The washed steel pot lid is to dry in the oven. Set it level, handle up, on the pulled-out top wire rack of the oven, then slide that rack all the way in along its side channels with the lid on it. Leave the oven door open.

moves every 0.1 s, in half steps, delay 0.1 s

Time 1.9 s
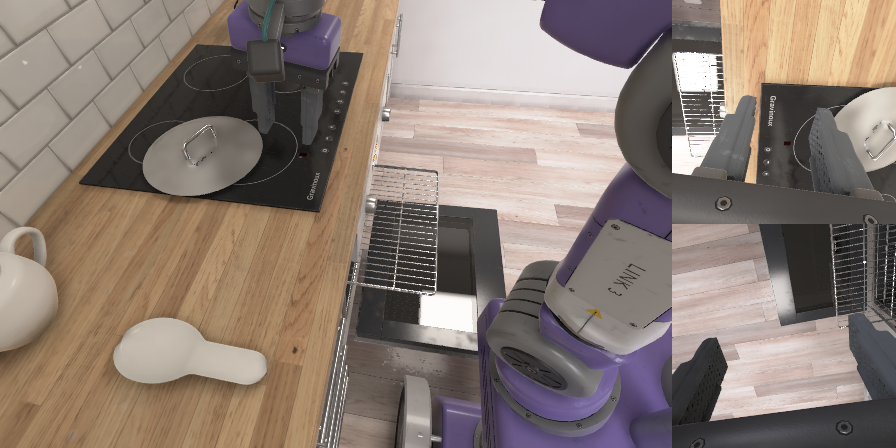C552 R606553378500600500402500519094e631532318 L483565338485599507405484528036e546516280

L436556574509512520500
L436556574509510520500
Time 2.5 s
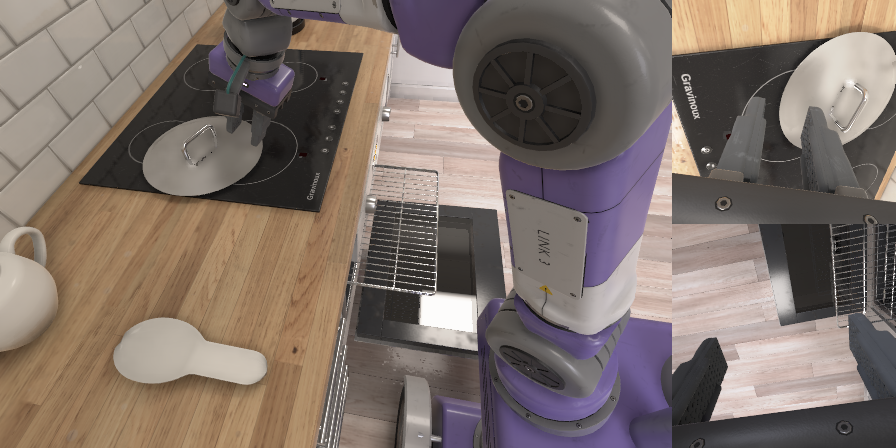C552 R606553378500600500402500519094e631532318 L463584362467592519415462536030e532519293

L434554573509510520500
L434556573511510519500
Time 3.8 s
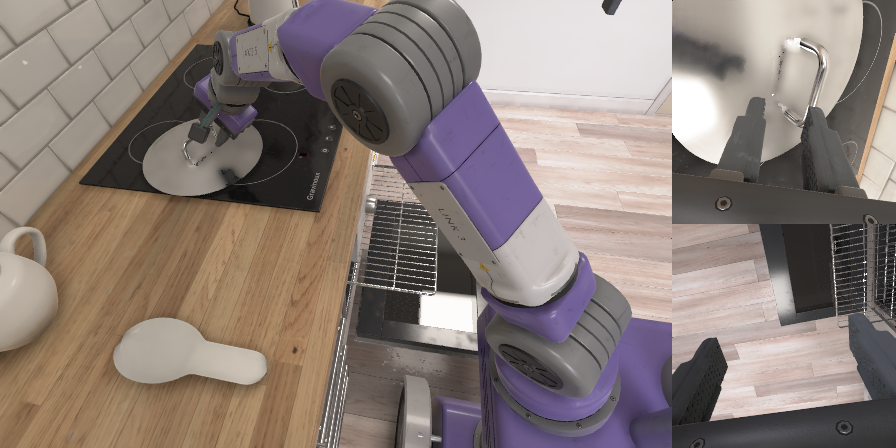C552 R606553378500600500402500519094e631532318 L439605390450579535433439542030e513535314

L483502512
L468506521
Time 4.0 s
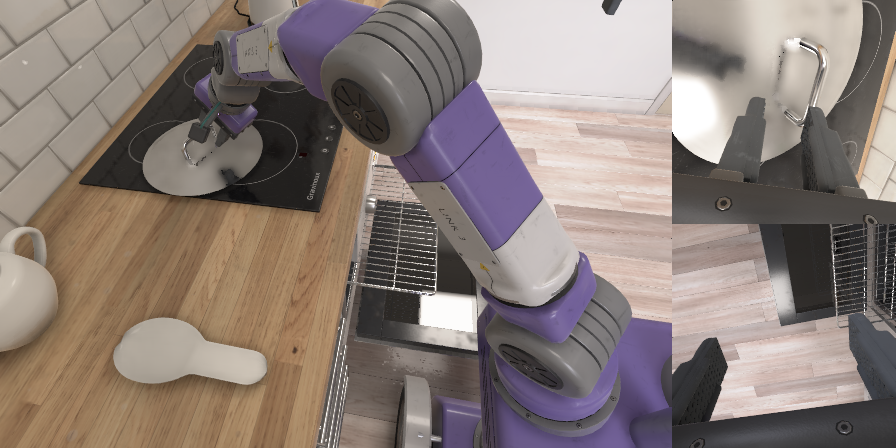C552 R606553378500600500402500519094e631532318 L438605390450579535433439542030e513535314

L460508527502502501500e469536519
L460512527e467540519
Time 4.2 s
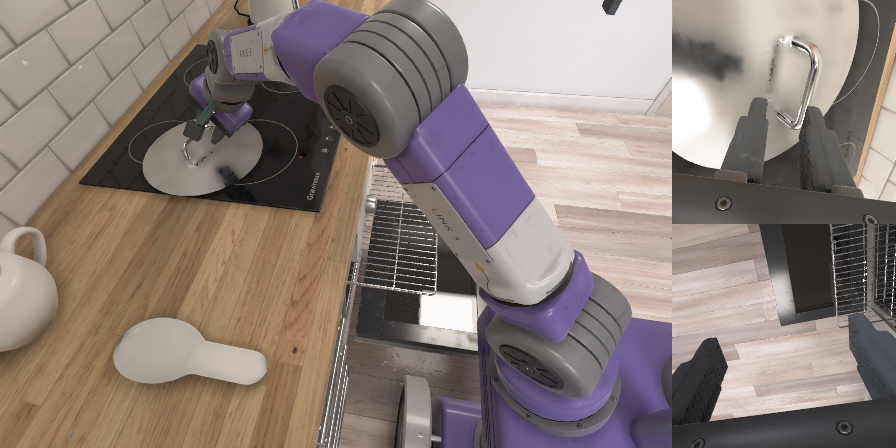C552 R606553378500600500402500519094e631532318 L435605393450579535433439542027e510538317

L468516521
L476520517
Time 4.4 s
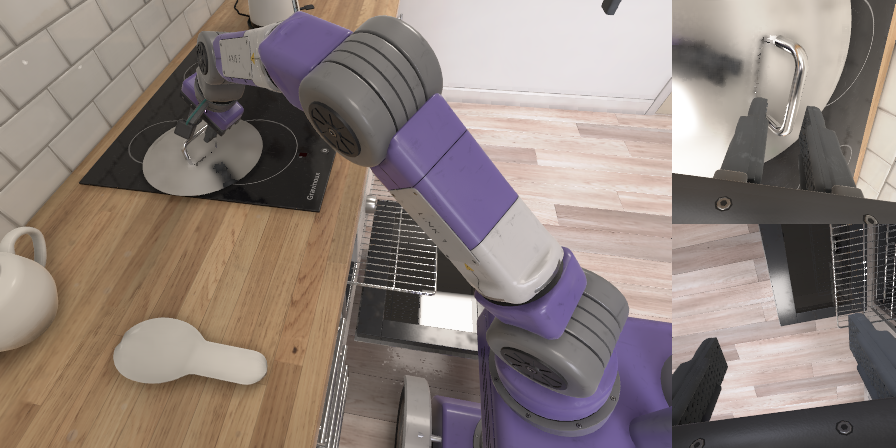C552 R606553378500600500402500519094e631532318 L431607396450579536433439542027e507542319

L480524515
L482526513
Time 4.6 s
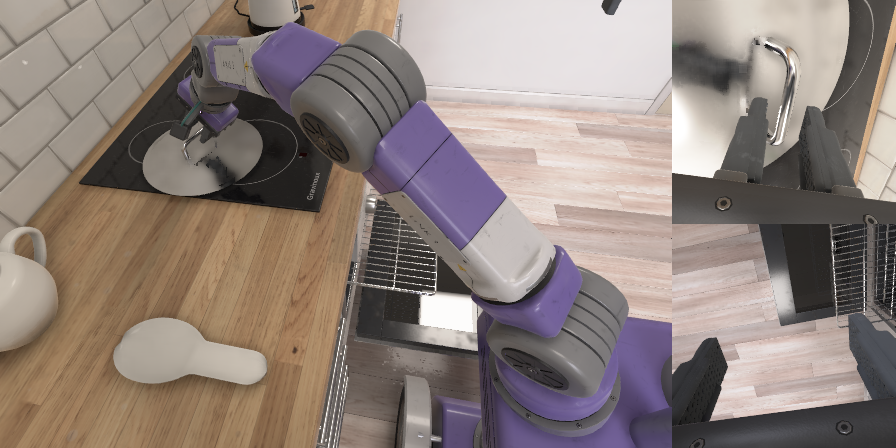C552 R606553378500600500402500519094e631532318 L428609398450579536433439542027e505546321

L484526510
L485520509
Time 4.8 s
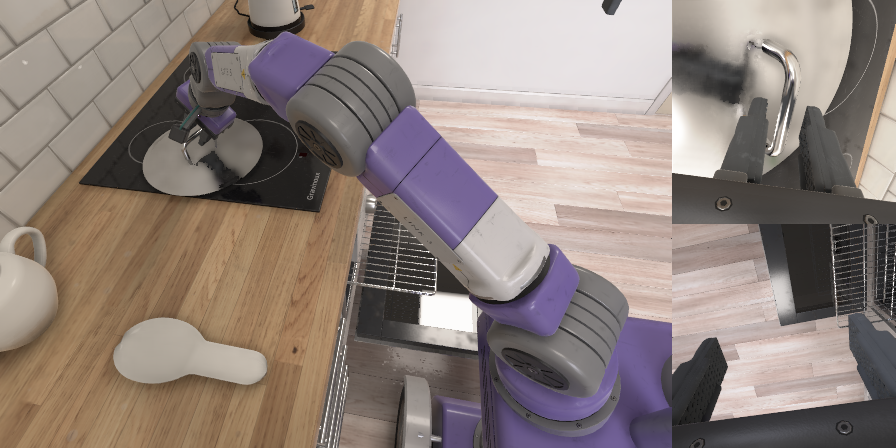C552 R606553378500600500402500519094e631532318 L426612399450579536433439542027e503549322

L491510505
L499504502
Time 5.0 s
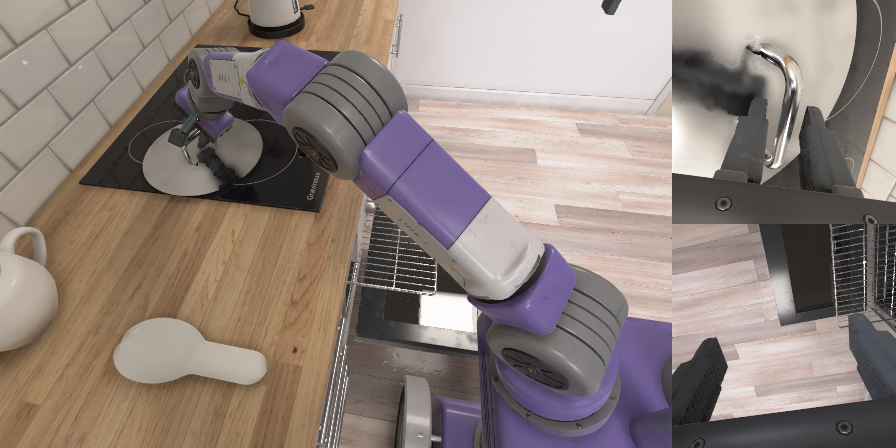C552 R606553378500600500402500519094e631532318 L424614400450579536433438542027e502551324

hold
L500500500500500500473
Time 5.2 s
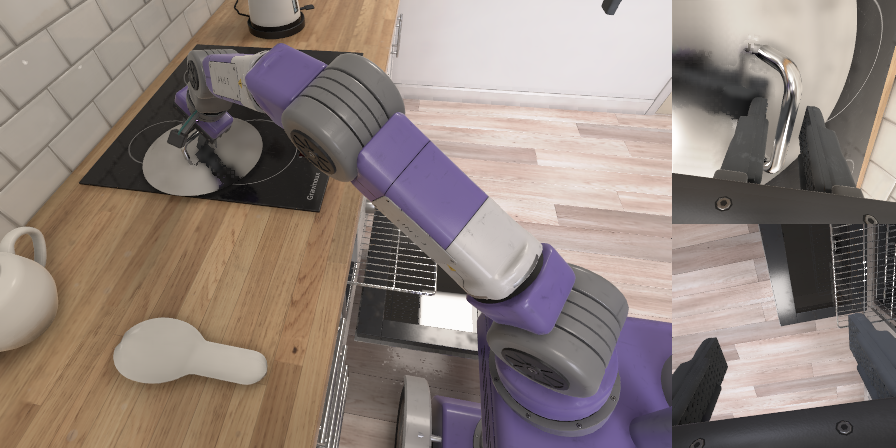C552 R606553378500600500402500519094e631532318 L424614400450579536433438542027e502552324

hold
hold
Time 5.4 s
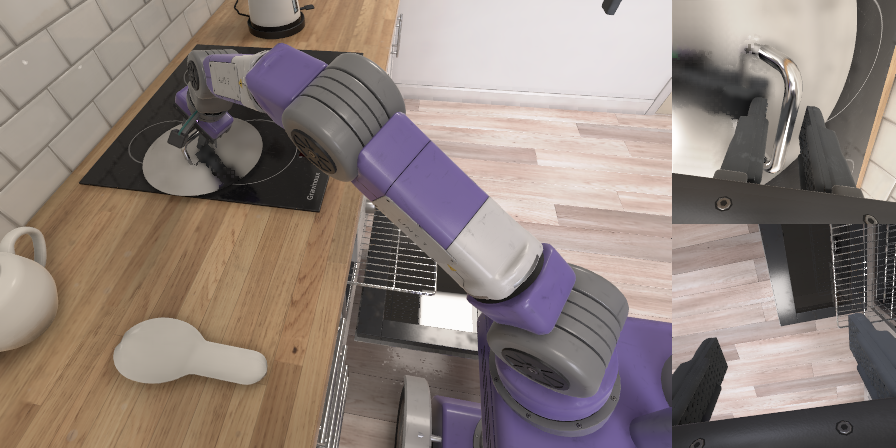C552 R606553378500600500402500519094e631532318 L424614400450579536433438542027e502552324

hold
hold
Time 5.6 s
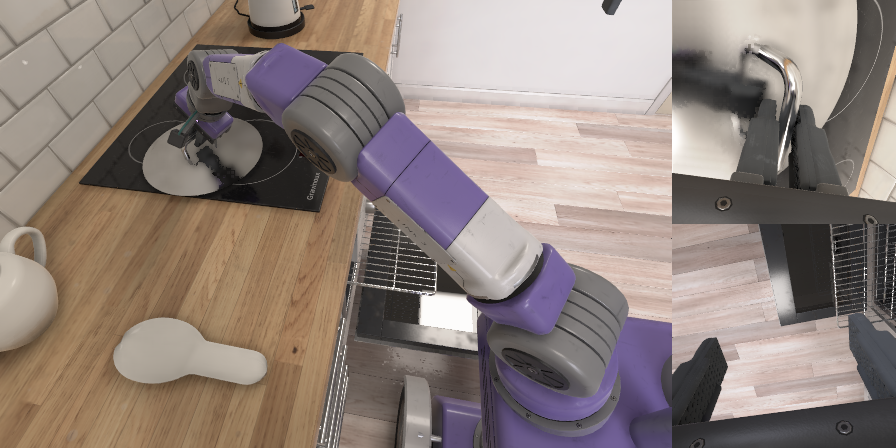C552 R606553378500600500402500519094e631532318 L424615400450579536433438542010e502552324

hold
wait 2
L511480493
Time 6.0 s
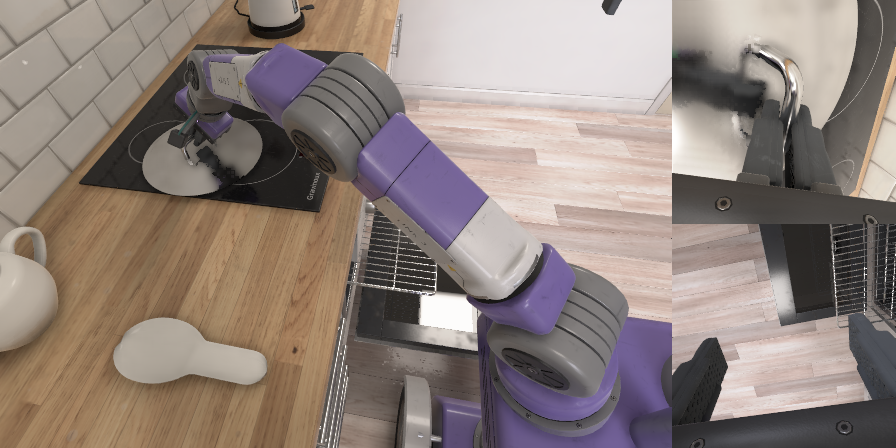C552 R606553378500600500402500519094e631532318 L424615400450579536433438542010e502552324

L524458486
L544432484500502500500
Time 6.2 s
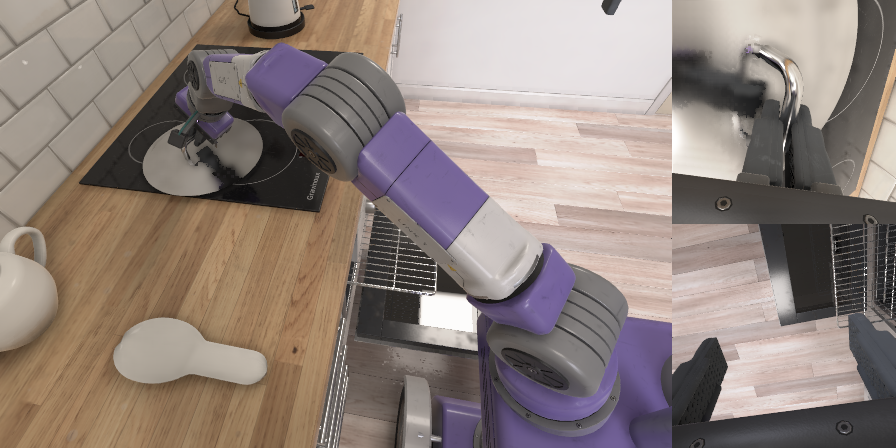C552 R606553378500600500402500519094e631532318 L425614400450579536433439542010e502550323

L562426486500506500500
L582446504500510500500
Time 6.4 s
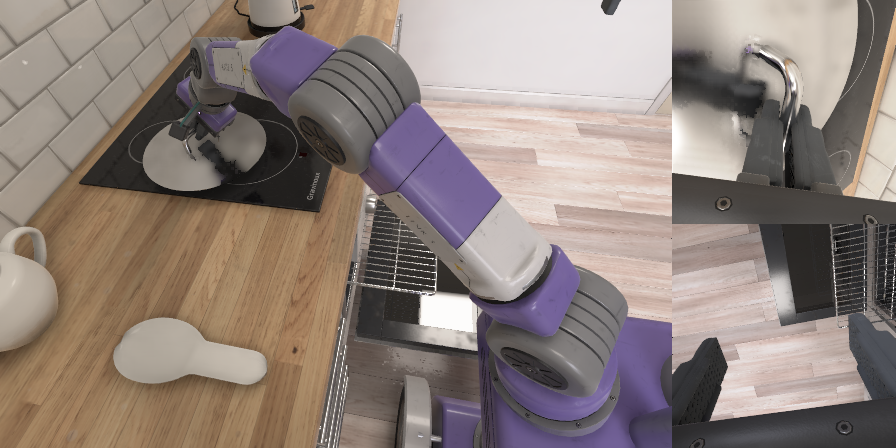C552 R606553378500600500402500519094e631532318 L429607398450579536433439542010e505545320

L596472524500512500500
L605490538500514500500
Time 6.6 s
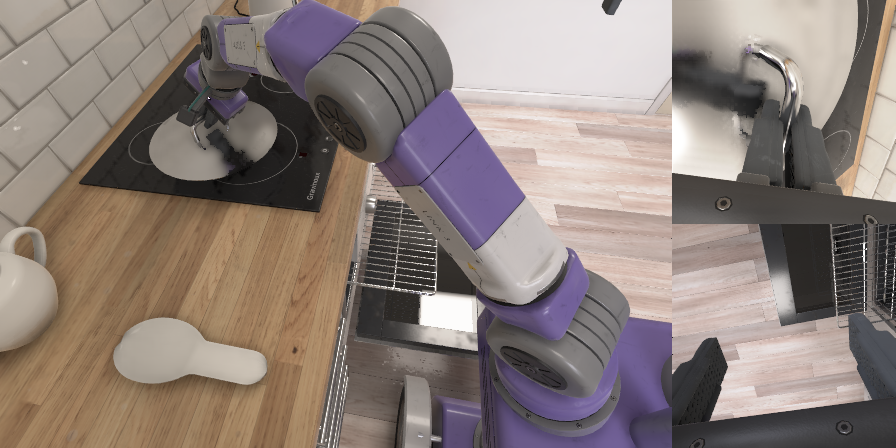C552 R606553378500600500402500519094e631532318 L438601398451579538435438545010e510538317

L606496541500516500500
L606498541498516499500
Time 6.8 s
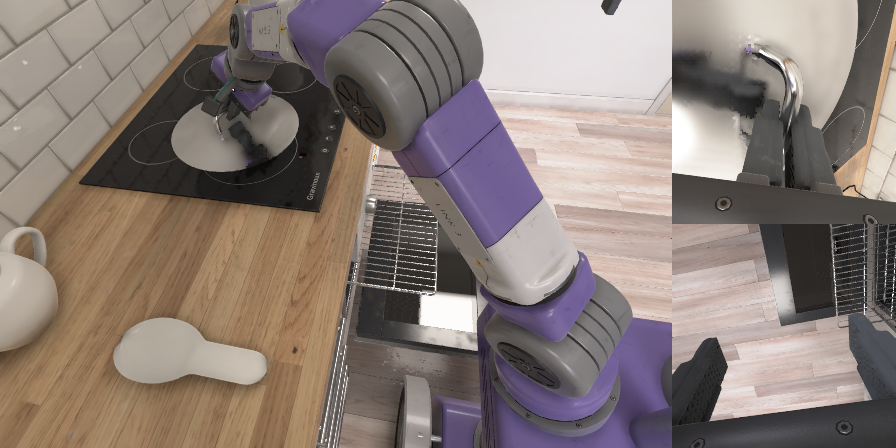C552 R606553378500600500402500519094e631532318 L449600402453578541438438548010e514534316

L604496540500516500500
L606498541500518500500
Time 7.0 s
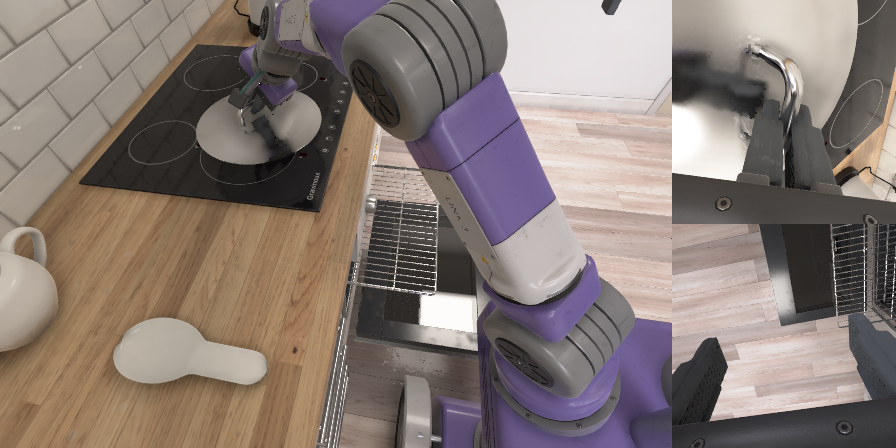C552 R606553378500600500402500519094e631532318 L460599406456579543441438552010e518532316

L606498541500518500500
L606498541500516500500
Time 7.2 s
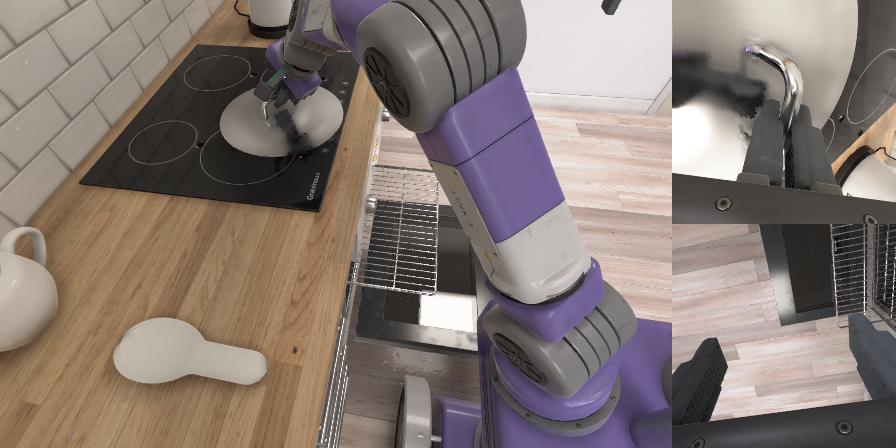C552 R606553378500600500402500519094e631532318 L472599410458579546444438555010e520530316

L604500540500516500500
L604500540498516499500
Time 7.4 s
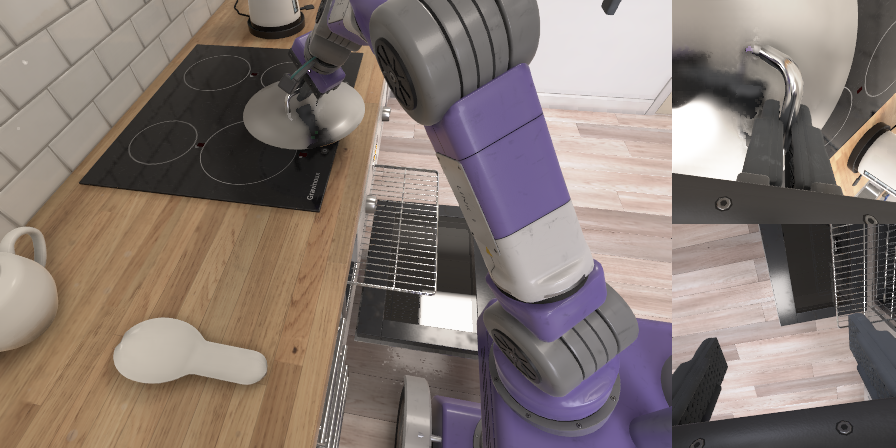C552 R606553378500600500402500519094e631532318 L483599415461579548448438559010e523530317

L606498541500516500500
L606496541500516500500
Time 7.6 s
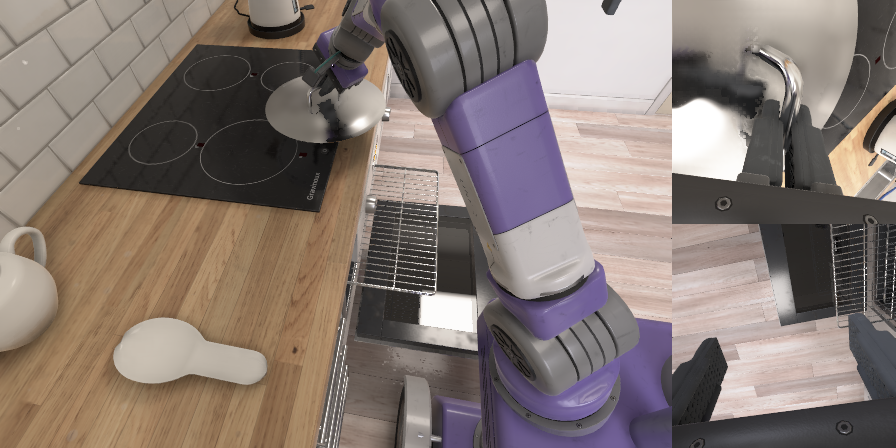C552 R606553378500600500402500519094e631532318 L494600419464579550451439562010e524530319

L607498540501518498500
L604498540501518498500
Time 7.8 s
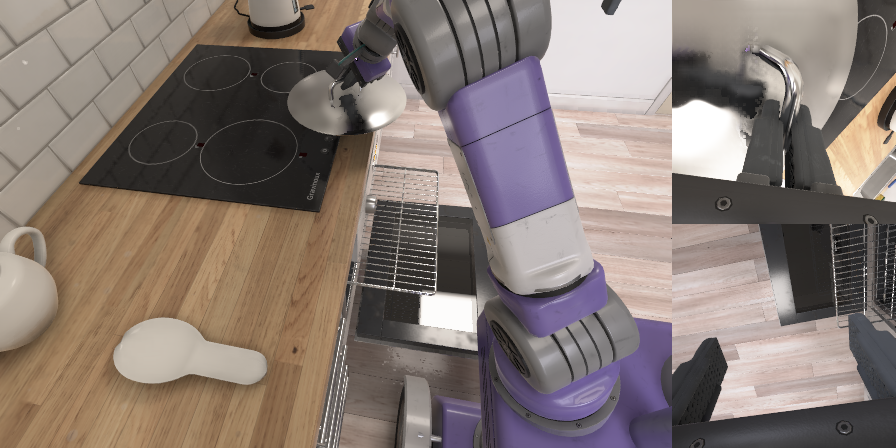C552 R606553378500600500402500519094e631532318 L506599423467579552455439565010e526530321

L604498540500516500500e515514533
L604498540500516500500e517516537
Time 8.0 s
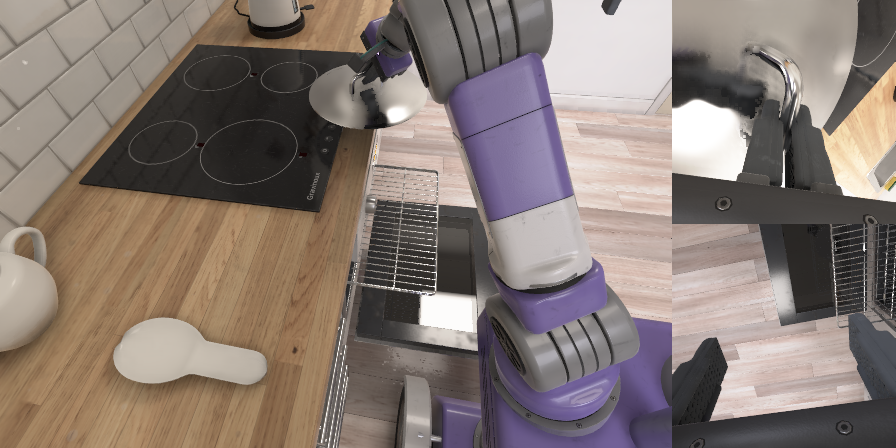C552 R606553378500600500402500519094e631532318 L517600428471579555459439568010e528530324

L607498540500516500500e523516539
L607496540500516500500
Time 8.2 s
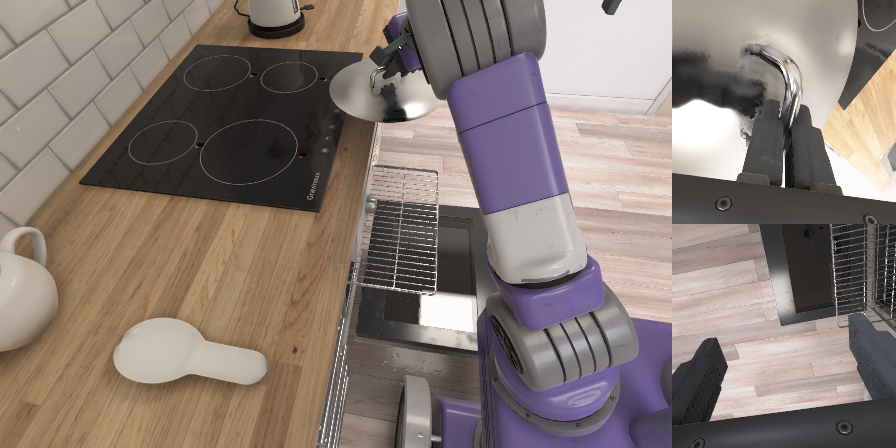C552 R606553378500600500402500519094e631532318 L529600432474579556463439570010e530532328

L605498538500516500500
L604500540503516500500
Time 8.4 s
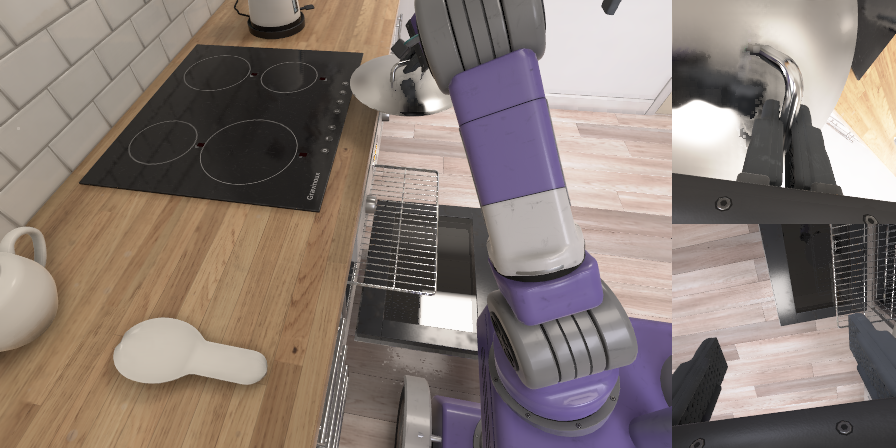C552 R606553378500600500402500519094e631532318 L540599436478579557468439572010e533534333

L605502538503516500500
L602514533500512500500
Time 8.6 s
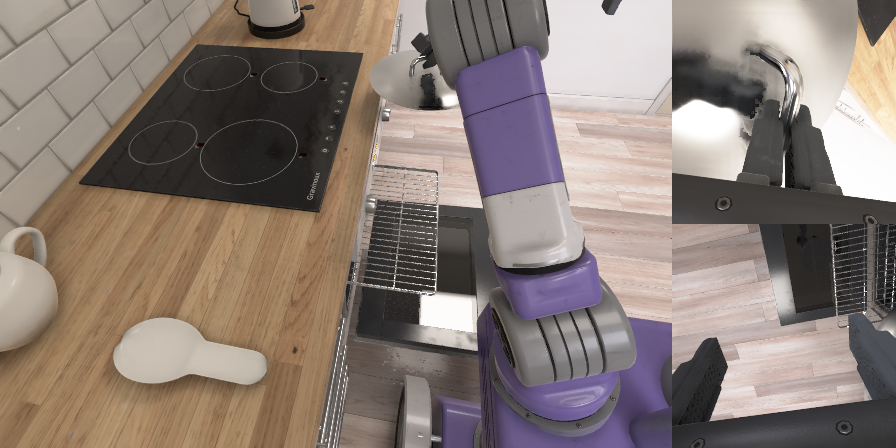C552 R606553378500600500402500519094e631532318 L552600440481579559472438574010e537536338

L592534525500504500500
L566564507500490500500
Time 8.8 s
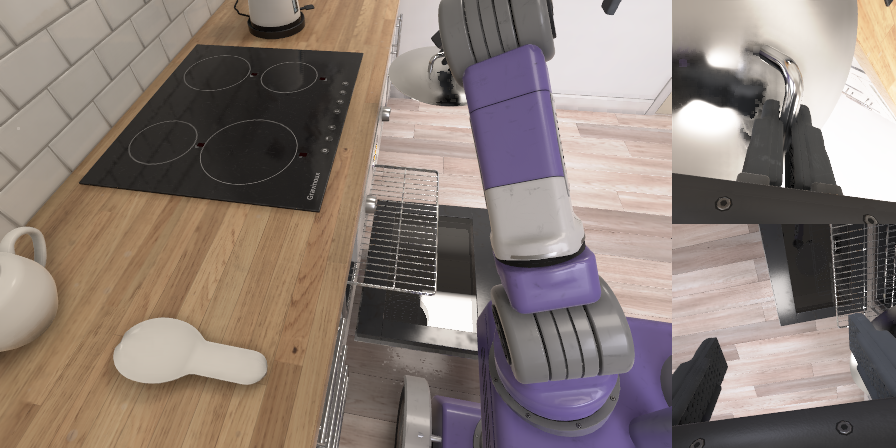C552 R606553378500600500402500519094e631532318 L563601444484579559476439575010e542539342

L537588489500478500500
L512600476500470500500
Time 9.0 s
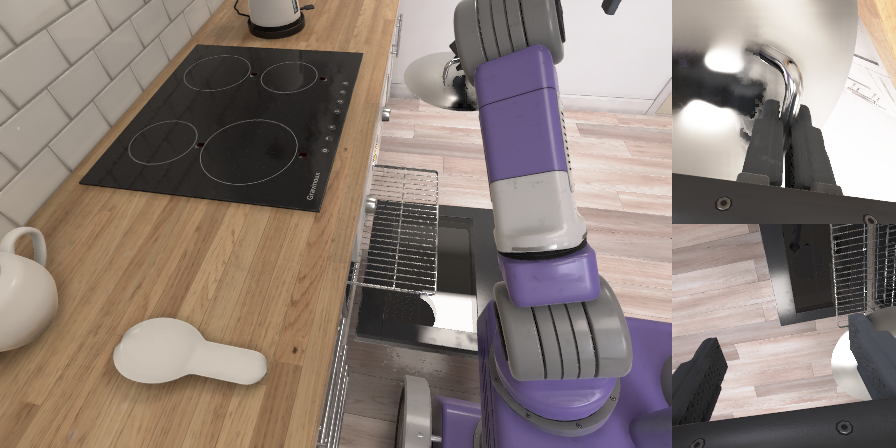C552 R606553378500600500402500519094e631532318 L571608445482579559473439574010e547543347

L497602469500468500500e527528527
L491604467500466500500e525534530
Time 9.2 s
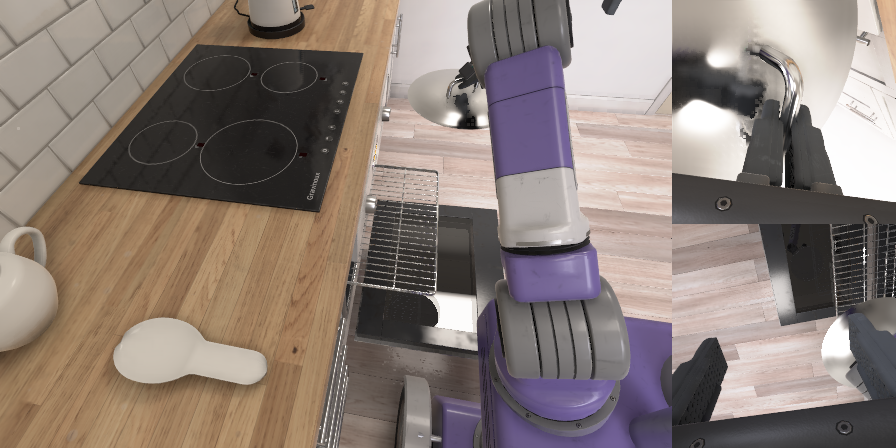C552 R606553378500600500402500519094e631532318 L573619443476579557465438571010e552545350

L489604468500466500500
L491604467500466500500
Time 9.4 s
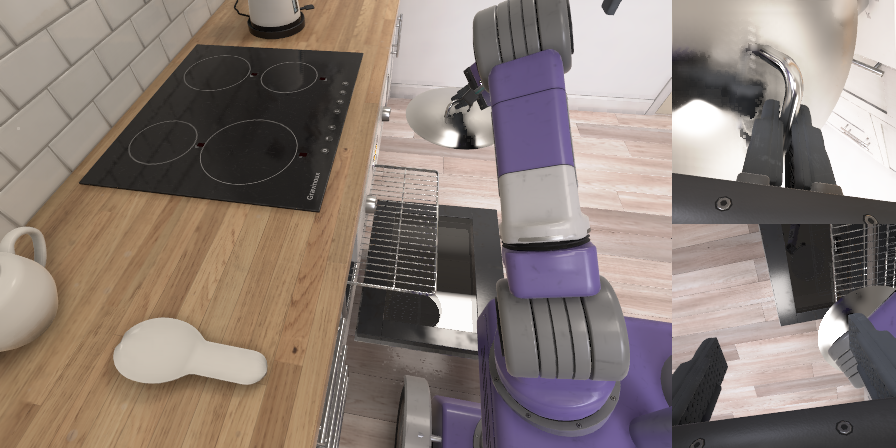C552 R606553378500600500402500519094e631532318 L572630440469579553456438566010e554549353

L492604465500466500500
L492602465500466500500
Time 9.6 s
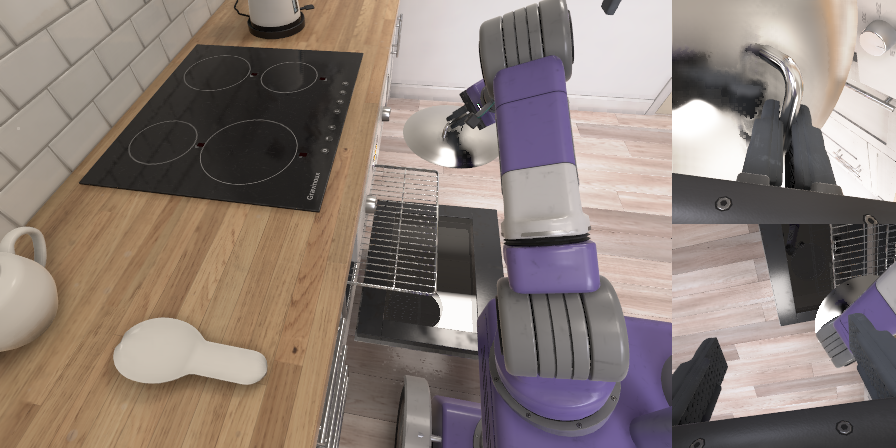C552 R606553378500600500402500519094e631531318 L571642436462579549448438559010e558554356

L491602467500466500500
L483602466500466500500
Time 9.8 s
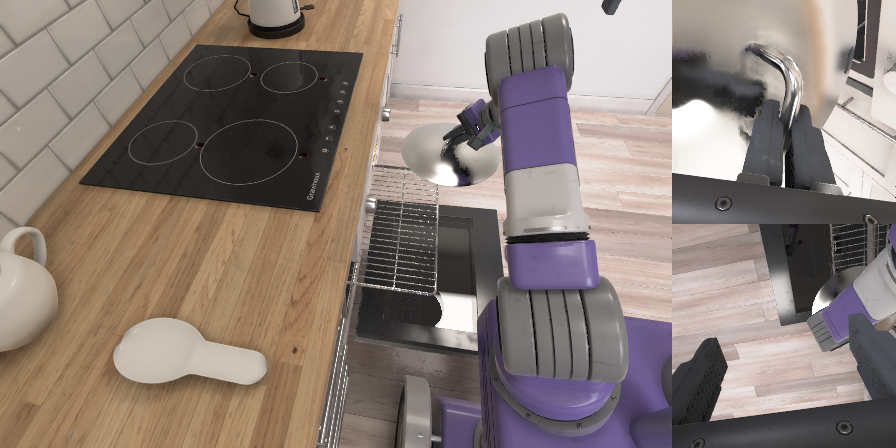C552 R606553378500600500402500519094e631531318 L570653433456579543441438552010e562560359

L473598470500468500500
L453592475498470499500e495570522
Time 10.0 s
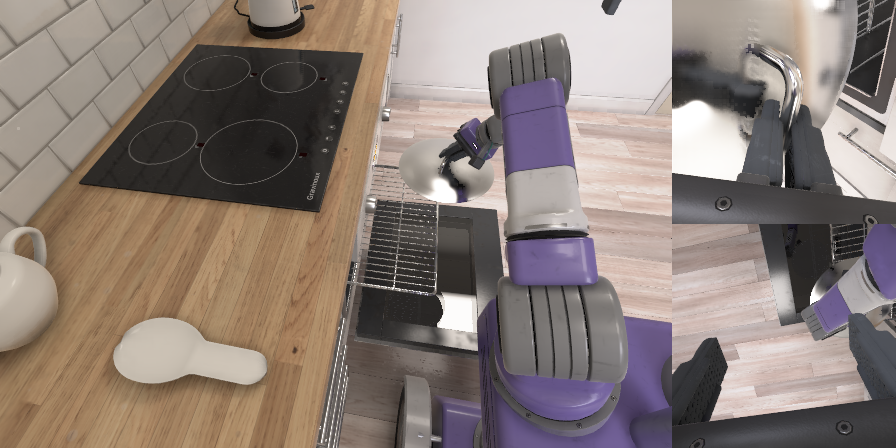C552 R606553378500600500402500519094e631531318 L568665429451579537435438544010e566567362

L438584478498472499500e481564518
L419570483500476500500e470554515
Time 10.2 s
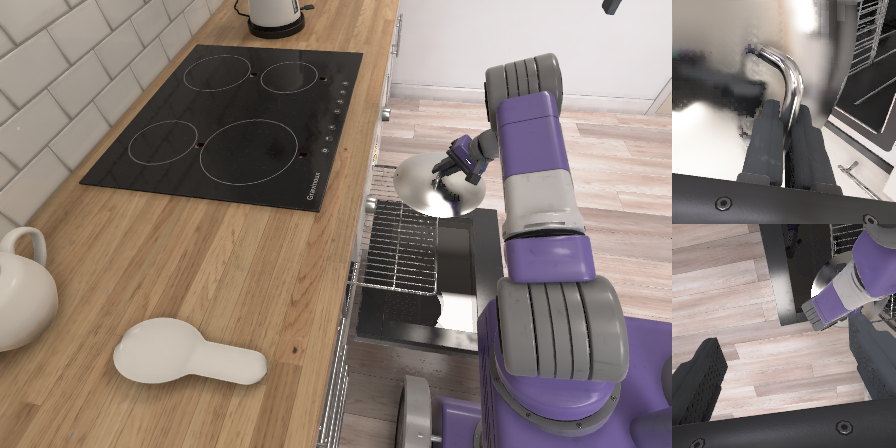C552 R606553378500600500402500519094e631532318 L563675427447579531430438536010e566575365

L411556490500480500500
L403546494500482500500
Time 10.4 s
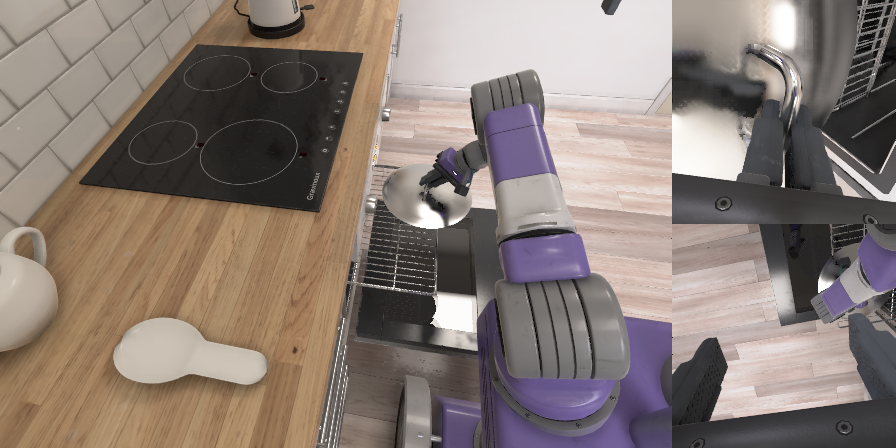C552 R606553378500600500402500519094e631532318 L555684425444579526427439529010e563581366

L403544496500484500500
L410546497500486500500
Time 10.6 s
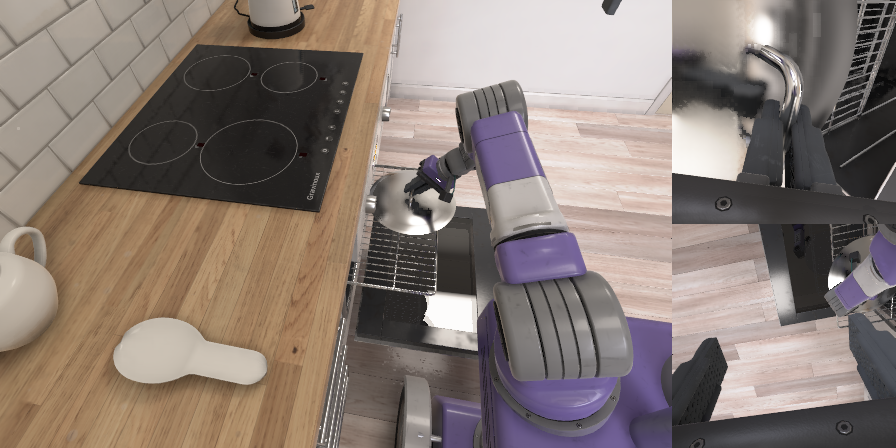C552 R606553378500600500402500519094e631532318 L544689424443579522425439524010e558586367

L427548498500488500500
L456544498500492500500
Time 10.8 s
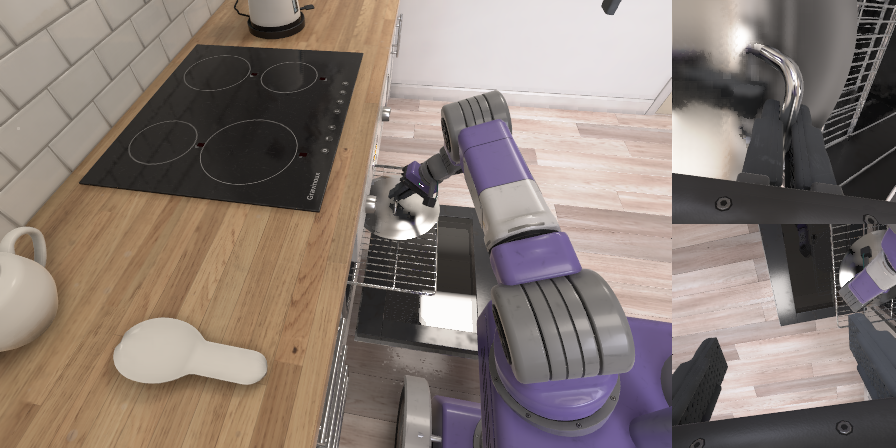C552 R606553378500600500402500519094e631532318 L534694424441579518423439520010e554591367

L483538499
L497520500
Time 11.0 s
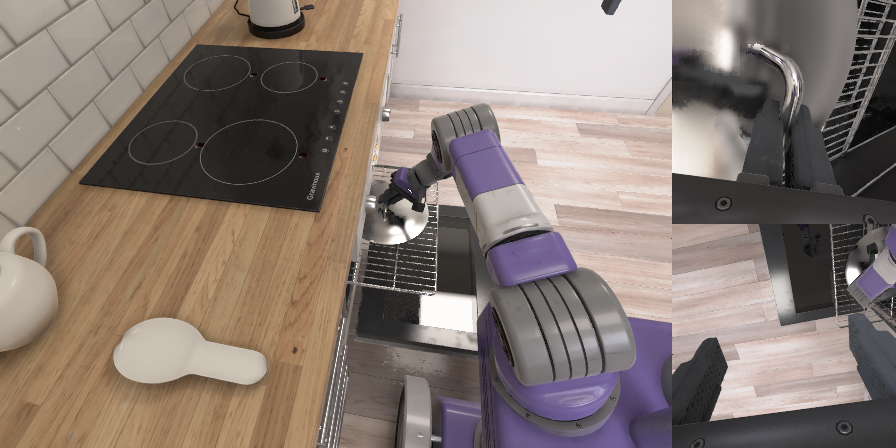C552 R606553378500600500402500519094e631532318 L528700424441579516423439517010e552596367

hold
L503498500
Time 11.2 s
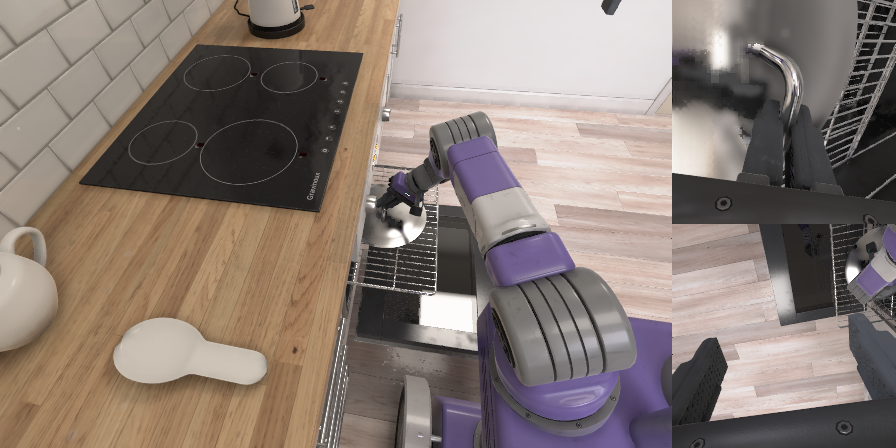C552 R606553378500600500402500519094e631532318 L528703424441579516423439517010e552599367

L503498500
hold
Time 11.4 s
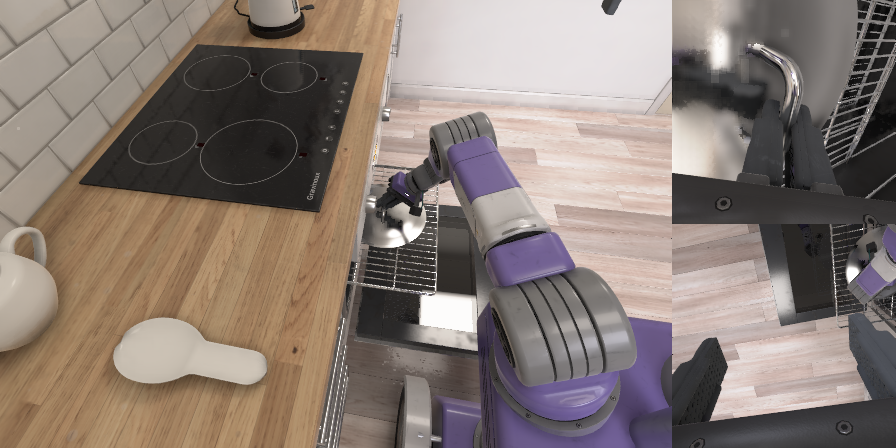C552 R606553378500600500402500519094e631532318 L528703424441579516423439517010e552599367

hold
L500500500
L500506500
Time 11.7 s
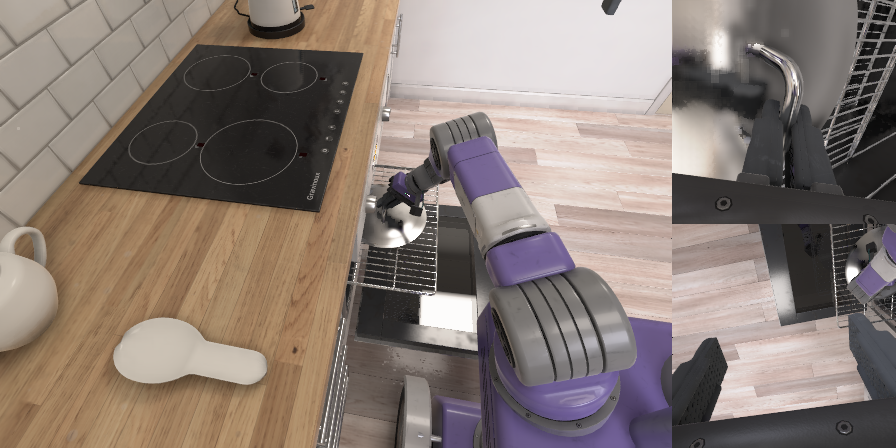C552 R606553378500600500402500519094e631532318 L528703424441579516423439517010e552599367

L500510500
L500508500
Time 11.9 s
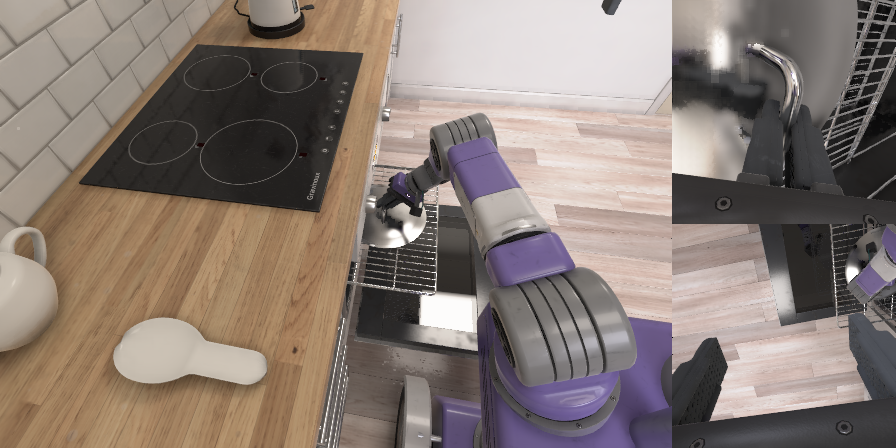C552 R606553378500600500402500519094e631532318 L528703424441579516423439517010e552600367

L501508498
L501510498
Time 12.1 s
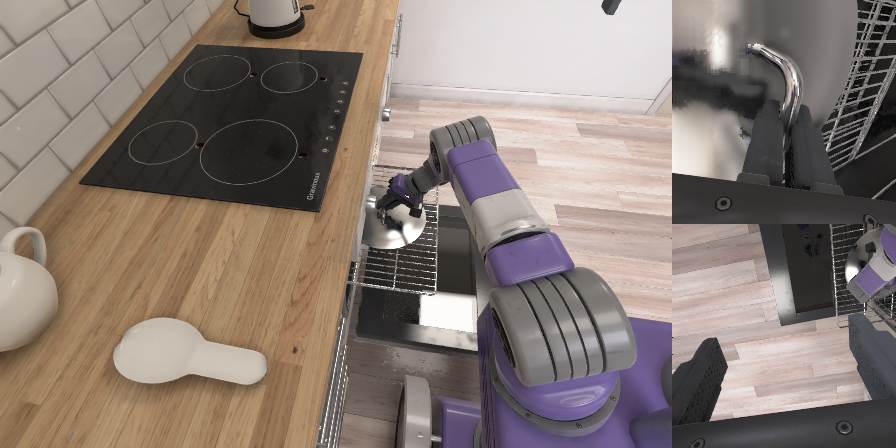C552 R606553378500600500402500519094e631532318 L528705424441579516423439517010e552601367

L500510500
L500512500
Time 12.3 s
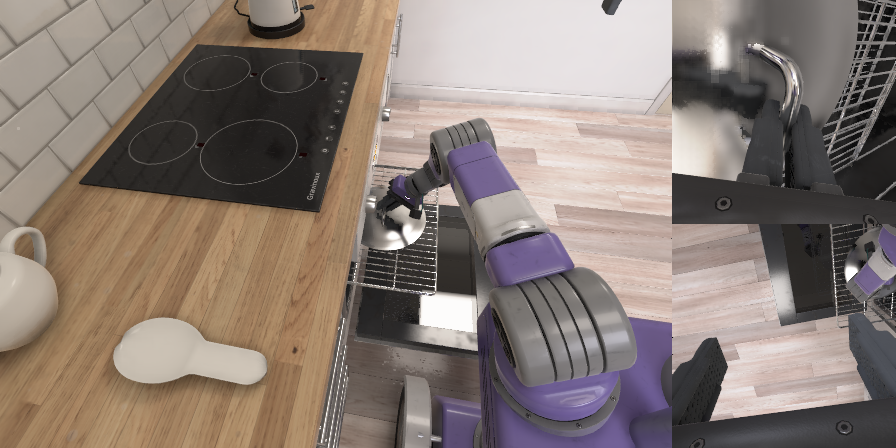C552 R606553378500600500402500519094e631532318 L528705424441579516423439517010e553602367

L500498500500500500500
hold
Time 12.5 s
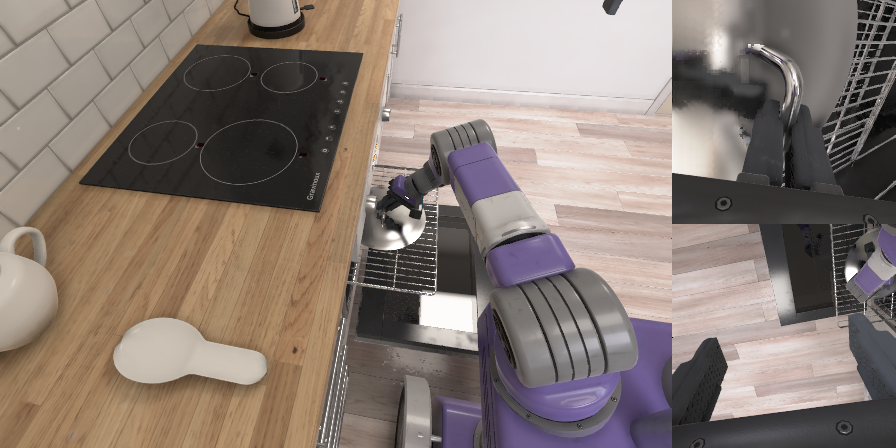C552 R606553378500600500402500519094e631532318 L528705424440579516423438517010e553602367

hold
hold
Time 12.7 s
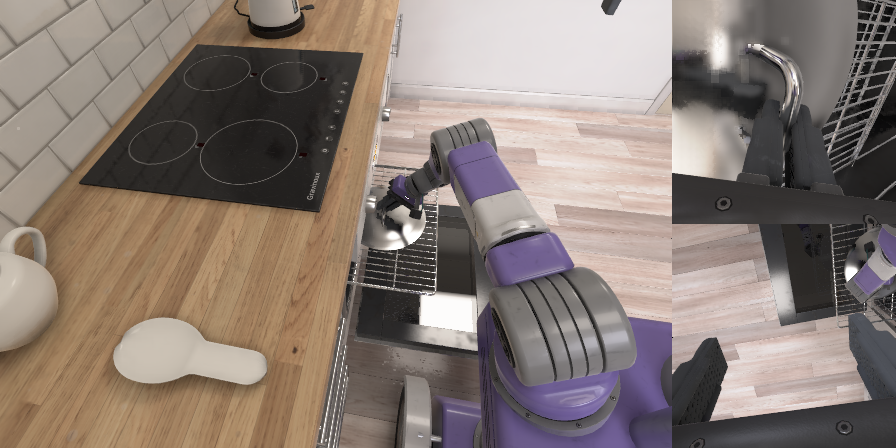C552 R606553378500600500402500519094e631532318 L528705424441579516423438517010e553602367

hold
hold
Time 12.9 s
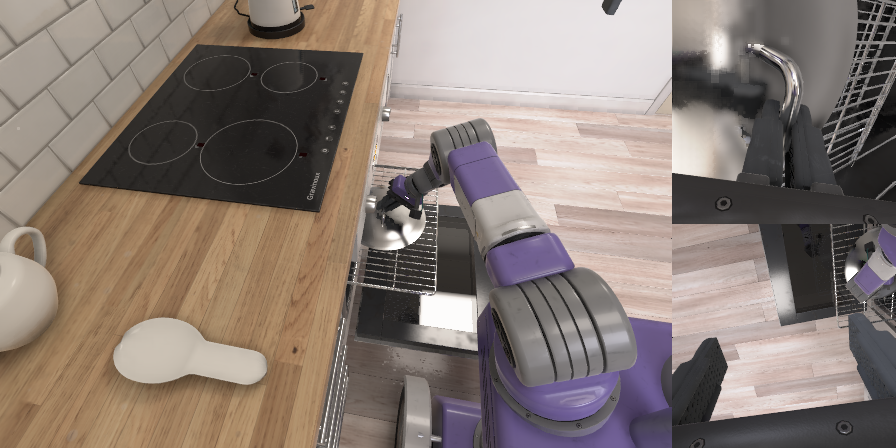C552 R606553378500600500402500519094e631532318 L528705424441579516423438517010e553602367

L500500500500500500518
hold
hold
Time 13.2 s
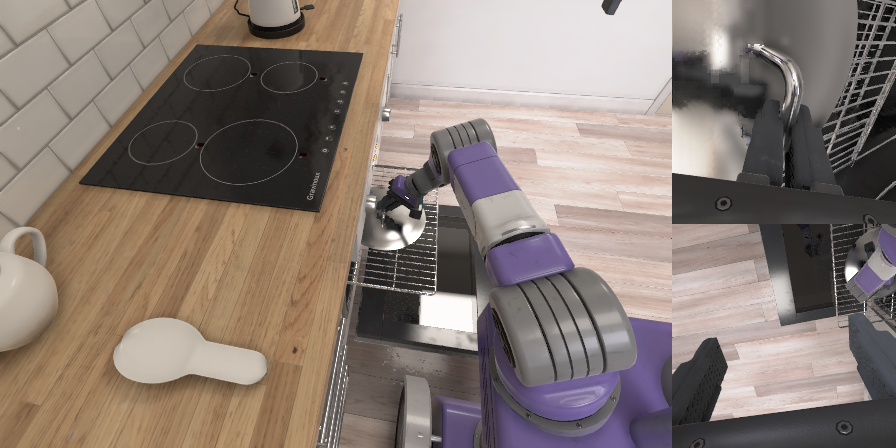C552 R606553378500600500402500519094e631532318 L528705424441579516423438517010e553602367

hold
hold
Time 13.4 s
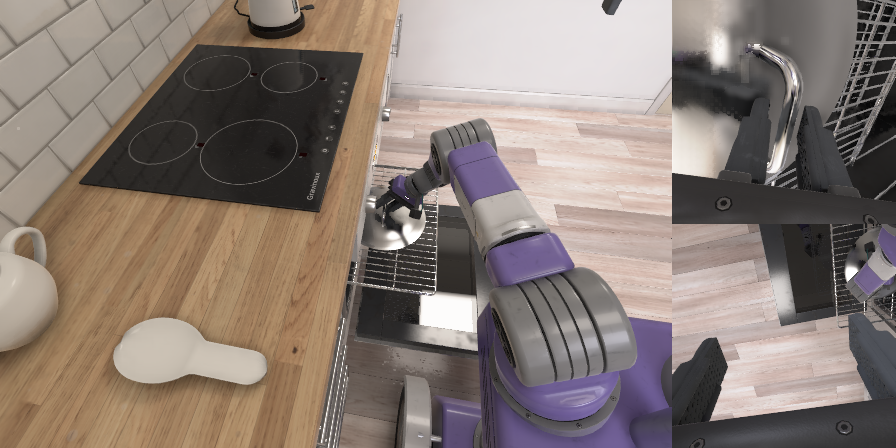C552 R606553378500600500402500519094e631532318 L528705424441579516423438517028e553602367

hold
L503498500
L510490498
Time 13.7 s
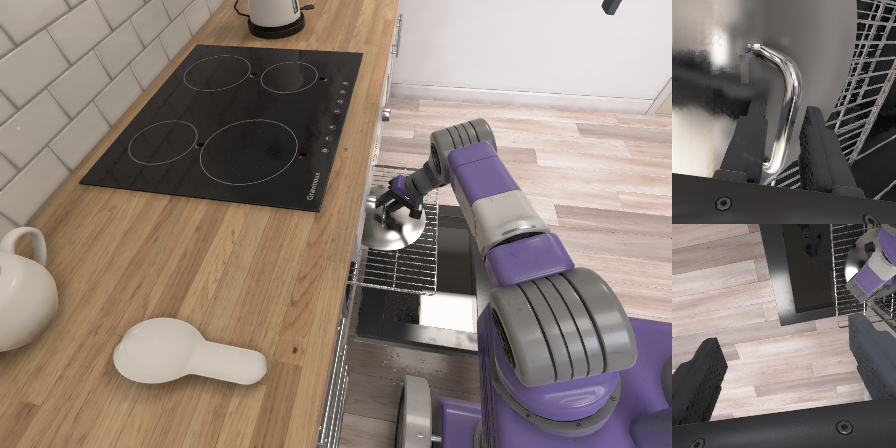C552 R606553378500600500402500519094e631532318 L528705424441579516423438517028e553602367

L517478495
L523468493
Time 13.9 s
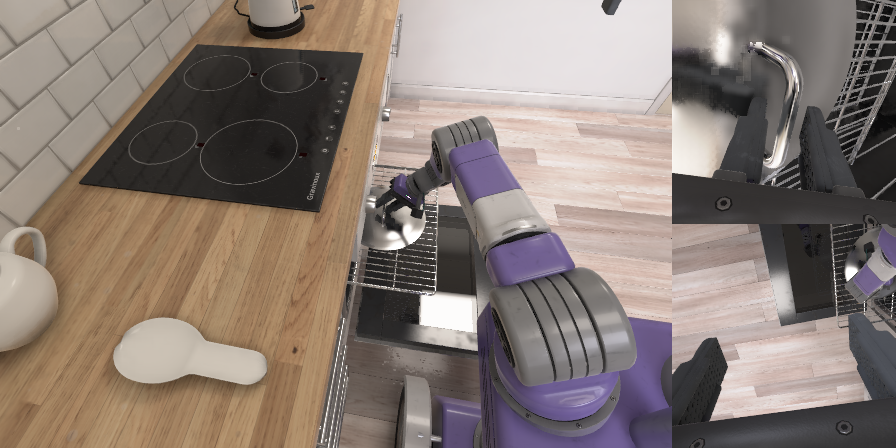C552 R606553378500600500402500519094e631532318 L529704424441579516423438517028e553601367

L535460492501498498487
L554456487505494497500
